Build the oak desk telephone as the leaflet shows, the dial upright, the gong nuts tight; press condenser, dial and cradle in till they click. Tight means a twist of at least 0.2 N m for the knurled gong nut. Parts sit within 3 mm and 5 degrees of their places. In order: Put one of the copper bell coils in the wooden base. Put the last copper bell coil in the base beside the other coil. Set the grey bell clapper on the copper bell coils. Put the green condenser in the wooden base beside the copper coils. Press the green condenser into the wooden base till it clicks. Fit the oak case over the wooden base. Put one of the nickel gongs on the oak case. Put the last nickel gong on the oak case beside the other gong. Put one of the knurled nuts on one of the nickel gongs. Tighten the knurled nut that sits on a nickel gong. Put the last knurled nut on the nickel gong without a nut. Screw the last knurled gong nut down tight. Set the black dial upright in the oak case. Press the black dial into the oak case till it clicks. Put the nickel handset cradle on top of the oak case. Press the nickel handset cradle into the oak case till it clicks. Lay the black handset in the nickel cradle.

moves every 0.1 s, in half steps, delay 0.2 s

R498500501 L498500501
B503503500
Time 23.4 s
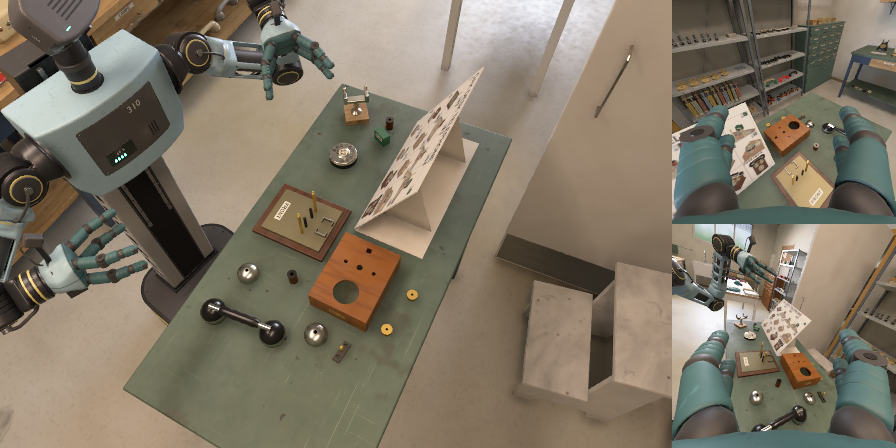C558 R398679354580507560559471425112t519434631i519566631m481566631r481434631e302726345 L473669441537529412407504462112t519566631i519434631m481434631r481566631e452724519

B510512500
L501500502 B520524500
B529535500
B535543500
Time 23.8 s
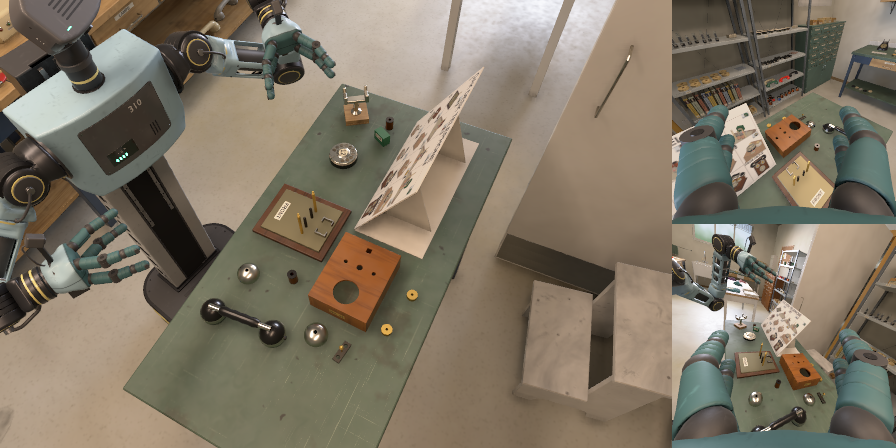C558 R400679354580506560559471425112t519434631i519566631m481566631r481434631e305726345 L474668441537529412407504462112t519566631i519434631m481434631r481566631e455724519

B538546499
B537545499
R494498500 B533539500
B526531500
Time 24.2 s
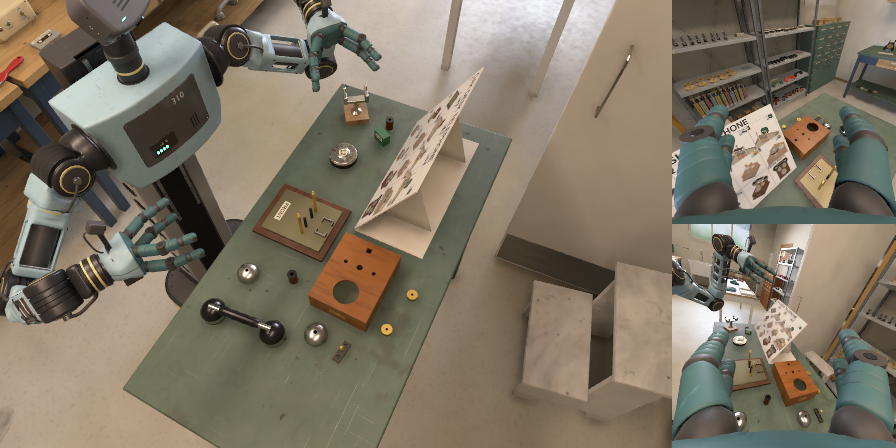C558 R428679361580507560559471425112t519434631i519566631m481566631r481434631e331726351 L503670447537529412407503462112t519566631i519434631m481434631r481566631e482724525

B517520500
hold
hold
hold
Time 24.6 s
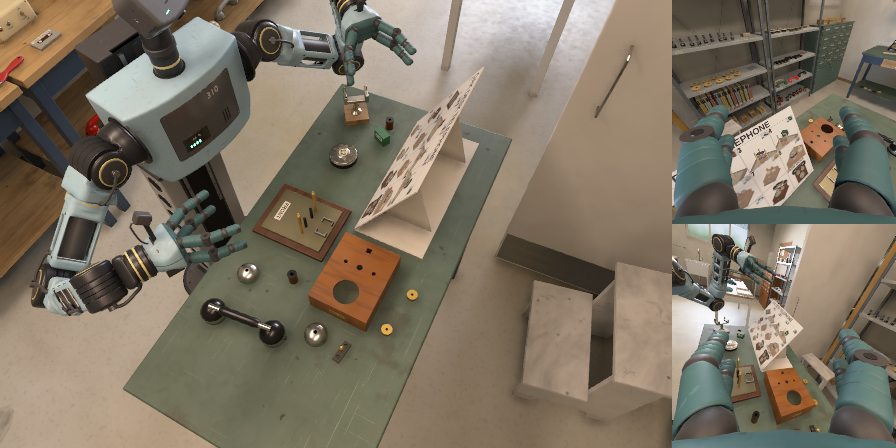C558 R440679363580507560559471425112t519434631i519566631m481566631r481434631e342726354 L515670450537529412407503463112t519566631i519434631m481434631r481566631e493724527

hold
hold
hold
hold
